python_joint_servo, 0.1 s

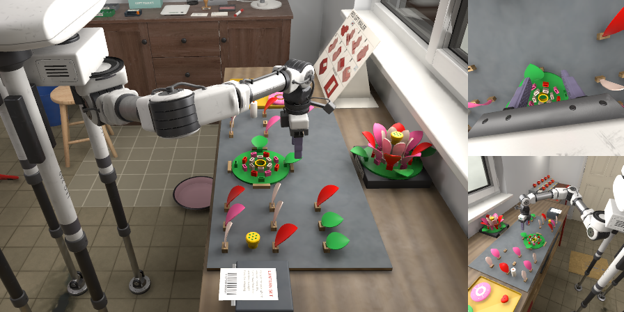R joints 52 107 -92 100 104 -83 47, 761 -12 109, 5 0 -100, 0 -100 0, 59. Torso joints 532. Base. Camera 628 -945 733, -4 82 -57, 100 3 -3
arm.servo_j([0.913, 1.860, -1.609, 1.748, 1.815, -1.448, 0.817])
arm.gripper.move(0.059)
torso.move(0.532)
base.move(0.000, 0.000, 0.000)

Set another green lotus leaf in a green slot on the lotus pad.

arm.servo_j([0.965, 1.847, -1.613, 1.662, 1.819, -1.472, 0.680])
